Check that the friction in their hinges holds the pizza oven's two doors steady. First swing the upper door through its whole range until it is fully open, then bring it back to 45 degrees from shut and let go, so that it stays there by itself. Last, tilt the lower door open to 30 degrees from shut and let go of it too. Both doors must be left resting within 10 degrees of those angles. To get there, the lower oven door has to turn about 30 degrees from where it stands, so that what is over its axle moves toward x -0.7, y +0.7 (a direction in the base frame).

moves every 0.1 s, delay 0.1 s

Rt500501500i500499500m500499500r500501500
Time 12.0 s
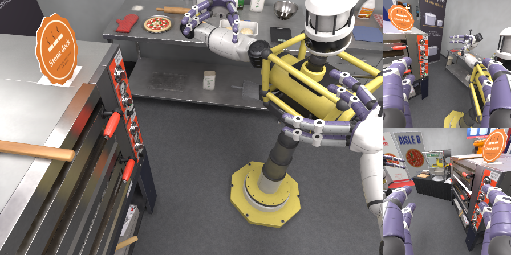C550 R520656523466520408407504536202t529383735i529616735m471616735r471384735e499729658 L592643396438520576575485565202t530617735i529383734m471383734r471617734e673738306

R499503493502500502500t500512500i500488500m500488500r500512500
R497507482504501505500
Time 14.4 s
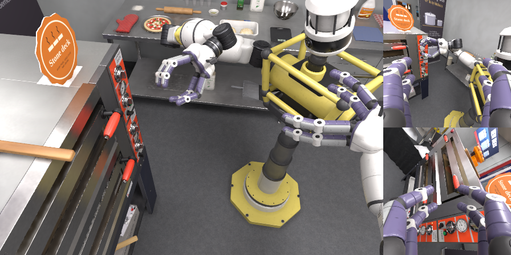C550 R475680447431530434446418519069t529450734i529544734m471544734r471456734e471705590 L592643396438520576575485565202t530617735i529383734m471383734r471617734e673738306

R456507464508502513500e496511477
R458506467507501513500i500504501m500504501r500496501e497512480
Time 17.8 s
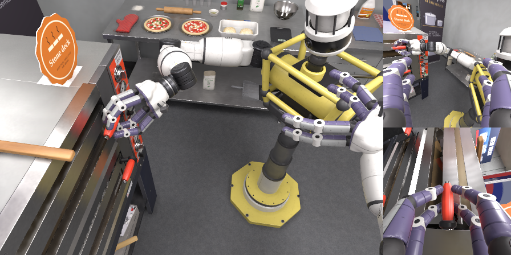C550 R425688411422522442469405505022t529477735i529524735m471518735r471485735e469713568 L592643396438520576575485565202t530617735i529383734m471383734r471617734e673738306

Rt500521492i500472488m500472487r500525487
Rt500530487i500459480m500460479r500537479
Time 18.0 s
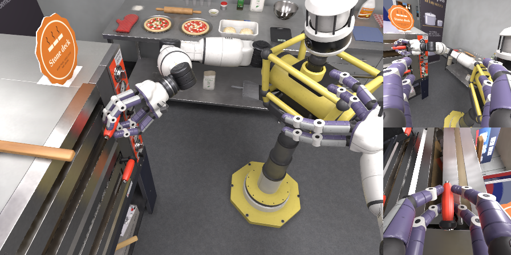C550 R425688411422522442469405505018t530480734i529523734m471515734r471487734e469713568 L592643396438520576575485565202t530617735i529383734m471383734r471617734e673738306

Rt500529486i500458479m500462479r500537479
Rr500534480
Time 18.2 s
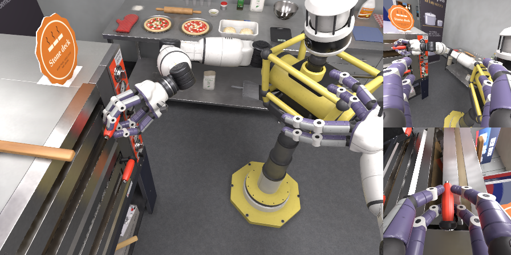C550 R425688411422522441469405504015t530481734i529522734m471512733r471490732e469713568 L592643396438520576575485565202t530617735i529383734m471383734r471617734e673738306

R502499500r500533481
Rm500465480
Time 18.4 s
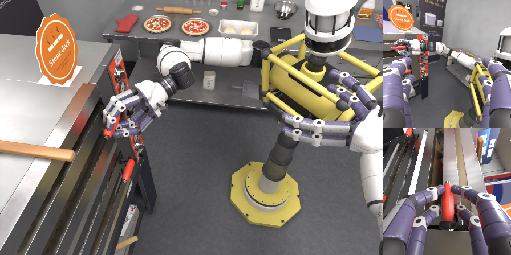C550 R424688411423522440470405504015t530481734i529522734m471512733r471491732e469713569 L592643396438520576575485565202t530617735i529383734m471383734r471617734e673738306

hold
R504500500500503501500
R507501499501503502500
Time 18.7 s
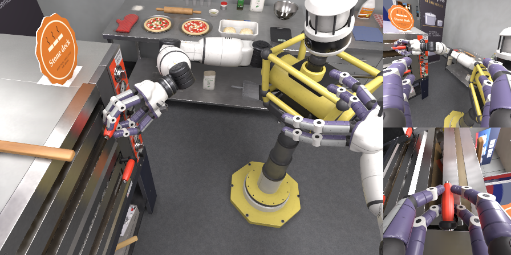C550 R424688411423522440470405504015t530481734i529522734m471512733r471491732e469713569 L592643396438520576575485565202t530617735i529383734m471383734r471617734e673738306

R513504498501502505500
R521507497502502509500
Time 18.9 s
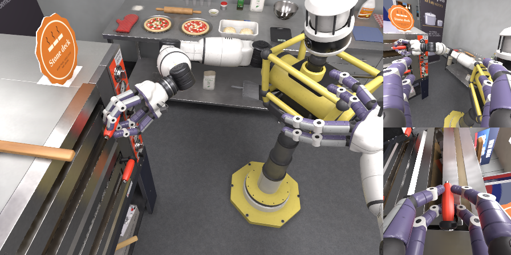C550 R425689411422521441471404504015t530482733i529523734m471512733r471491732e469714569 L592643396438520576575485565202t530617735i529383734m471383734r471617734e673738306

R528513496503502514500m500463479r500534480
R534518495504502517500
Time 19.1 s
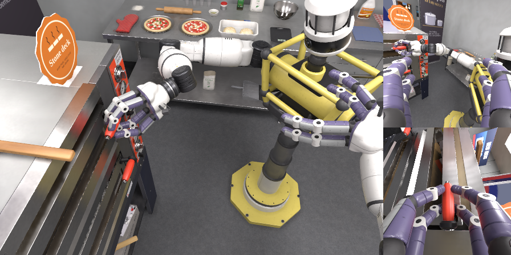C550 R426689411421516441477403504015t530483733i529523734m471512733r471491732e469715570 L592643396438520576575485565202t530617735i529383734m471383734r471617734e673738306

R535522495504503519500e500511488
R533524495503503520500e500512488
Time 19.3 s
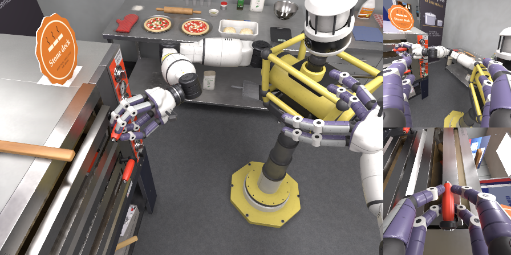C550 R432692410420508441489401502015t530482733i529523734m471512733r471491732e469718569 L592643396438520576575485565202t530617735i529383734m471383734r471617734e673738306

R532527495503502520500
R530528495503502519500
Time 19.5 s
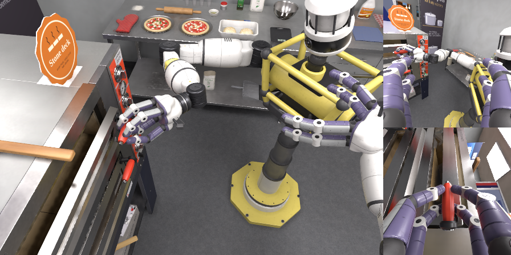C550 R438696409419497441504400500015t530482733i529523734m471512733r471491732e469720569 L592643396438520576575485565202t530617735i529383734m471383734r471617734e673738306

R527530496503503519500e501519487 Le499500500
R526533496503503519500e501520487
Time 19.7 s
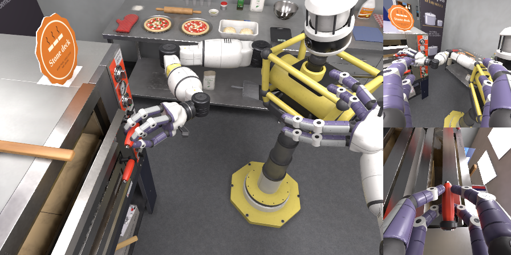C550 R443701408421487441518402498015t530482733i529522734m471512733r471491732e469724568 L592643396438520576575485565202t530617735i529383734m471383734r471617734e673738306

R523535497503502519500e502521488
R521536497502502519500e502523489
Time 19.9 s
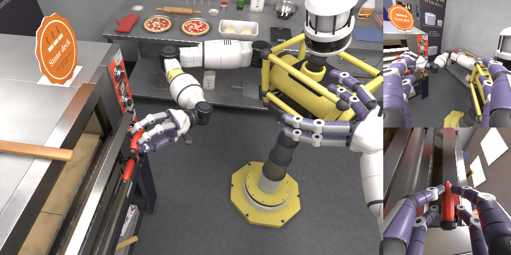C550 R447706408423477440532405495014t531482733i529522734m471512733r471491732e469727568 L592643396438520576575485565202t530617735i529383734m471383734r471617734e673738306

R517537498502502520500e502522491
R515538498502502519500e503523489
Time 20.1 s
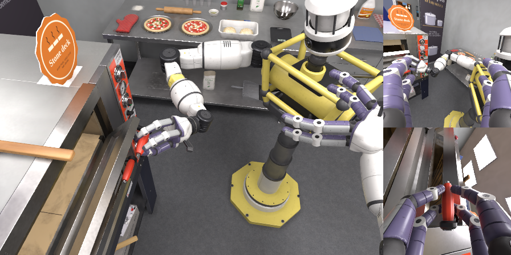C550 R450712407427468439545411493014t531483733i529522734m471512733r471491732e469731568 L592643396438520576575485565202t530617735i529383734m471383734r471617734e673738306

R512538499502503519500e503524489
R509539499501502519500e503523490
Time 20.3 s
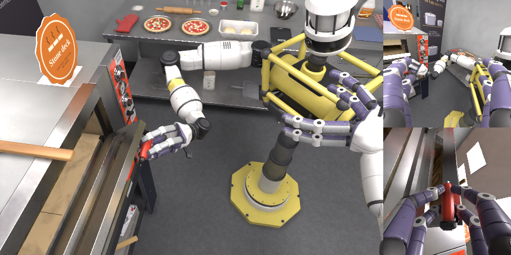C550 R453719407433459438558419491014t531483733i529522734m471512733r471491732e469734568 L592643396438520576575485565202t530617735i529383734m471383734r471617734e673738306

R506541499501502519500e503522491
R504541500501502520500e503520491
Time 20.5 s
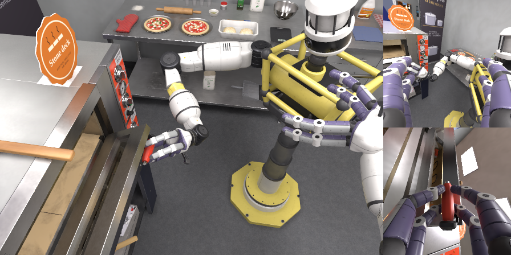C550 R454725407439451438569428489013t531483733i529522734m471512733r471491732e469738568 L592643396438520576575485565202t530617735i529383734m471383734r471617734e673738306

R501540500501502519500e503519491
R499537501501502517500e503518490
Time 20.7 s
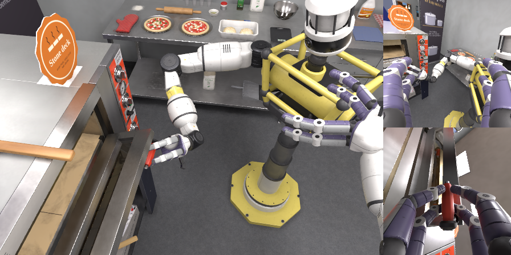C550 R455732407447444436579439488012t531484732i529521734m471512733r471491732e470740567 L592643396438520576575485565202t530617735i529383734m471383734r471617734e673738306

R498532501500502514500e503516490
R498527501499502511500i500461480
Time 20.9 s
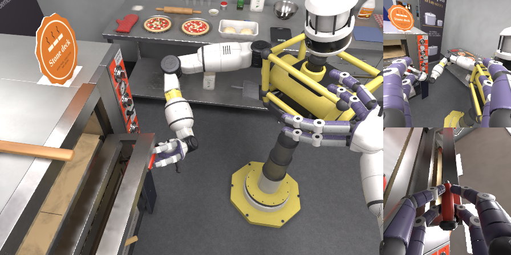C550 R454739407455439435586451487012t531484732i529521734m471512733r471491732e470742567 L592643396438520576575485565202t530617735i529383734m471383734r471617734e673738306

R499521501499502507500
R501515501498502504500
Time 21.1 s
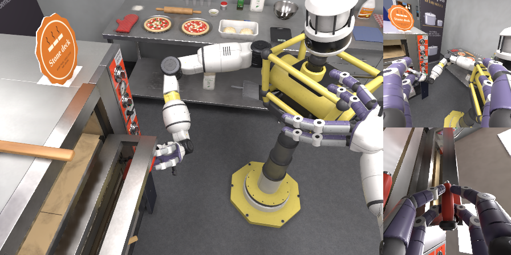C550 R453743407461436434590459486012t531484732i529521734m471512733r471491732e470743566 L592643396438520576575485565202t530617735i529383734m471383734r471617734e673738306

R502512500
hold
